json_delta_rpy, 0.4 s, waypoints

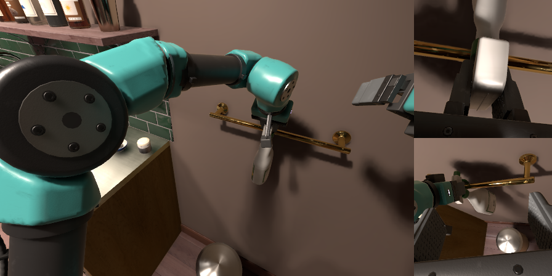R 329 -322 464, 88 -8 -47, -26 -91 -32, 94. L 539 -216 304, 46 -29 -84, 53 85 0, 24. Camera 58 -4 607, 81 -3 -59, -4 -100 0

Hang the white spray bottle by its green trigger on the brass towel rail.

{"right": {"position": {"x": -0.3, "y": 0.1, "z": 0.0}}, "left": {"position": {"x": 1.5, "y": -0.2, "z": -11.6}, "rotation": {"roll": 0.0, "pitch": -0.2, "yaw": 0.0}, "grip": 0.19}}
